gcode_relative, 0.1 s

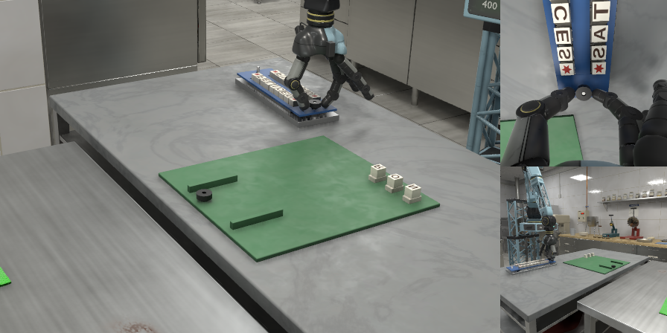R 465 -309 55, 1 0 -100, -89 45 -1, 30, tips 0 -28 176, 30 120 160, 0 25 178, -30 121 160. Camera 1883 733 702, -68 -60 -42, -66 75 2

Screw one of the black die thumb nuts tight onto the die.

G91 G1 X0.3 Y0.3 Z0.1 A0.0 B0.0 C0.0 S11.7
M100 (thumb) 0.0 2.8 -1.7
M100 (index) 0.0 -1.2 1.6
M100 (middle) 0.0 -5.1 -2.7
M100 (ring) 0.0 -1.7 1.6
